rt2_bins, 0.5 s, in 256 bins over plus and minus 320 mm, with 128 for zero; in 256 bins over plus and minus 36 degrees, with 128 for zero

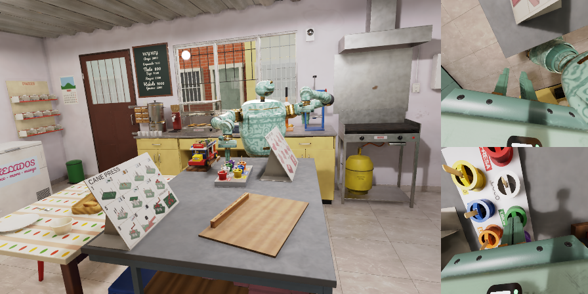R 656 -389 973, 19 -7 -98, -35 -94 0, 1. L 423 220 1133, 1 -1 -100, -84 -54 -1, 24. Base. Camera 2279 -576 1413, -97 9 -21, 10 99 -7

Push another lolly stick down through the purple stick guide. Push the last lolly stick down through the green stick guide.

0 128 128 130 128 127 128 200 128 128 128 128 128 128 200 128 128 128
